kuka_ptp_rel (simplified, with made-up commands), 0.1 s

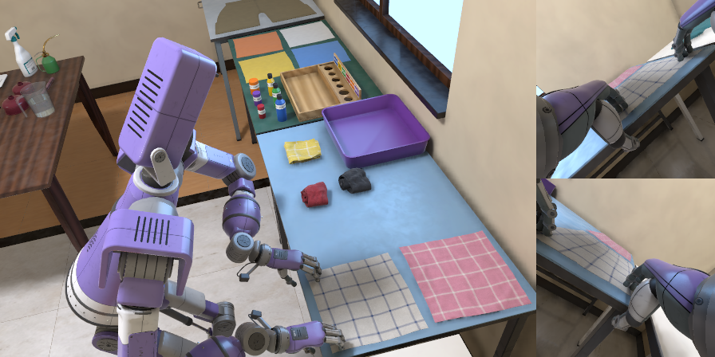R joints 4 37 -14 125 -14 -36 47, 420 -213 757, 41 3 -91, 91 7 42, 64, tips 15 8 124, 21 86 125, 4 87 125, -12 86 122. L joints 66 30 -98 120 -28 -84 92, 400 -7 760, 41 -8 -91, -90 17 -41, 63, tips 15 -8 124, 21 -86 125, 4 -86 126, -12 -86 122. Torso joints 405. Base. Camera 367 -804 1876, -2 75 -66, 99 -9 -13

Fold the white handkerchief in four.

R: PTP_REL {A1 -0.87, A2 -0.68, A3 0.50, A4 -0.11, A5 -1.09, A6 1.24, A7 0.25}
R: GRIP(58.2)
R: SET_thumb({thumb_x 0.0, thumb_y 1.3, thumb_z 0.0})
R: SET_middle({middle_x 0.0, middle_y 1.5, middle_z 0.0})
R: SET_ring({ring_x 0.5, ring_y -3.5, ring_z 0.0})
L: PTP_REL {A1 -0.47, A2 0.02, A3 -0.42, A4 -0.13, A5 -1.72, A6 -0.10, A7 0.55}
L: GRIP(58.3)
L: SET_thumb({thumb_x 0.0, thumb_y -2.4, thumb_z 0.0})
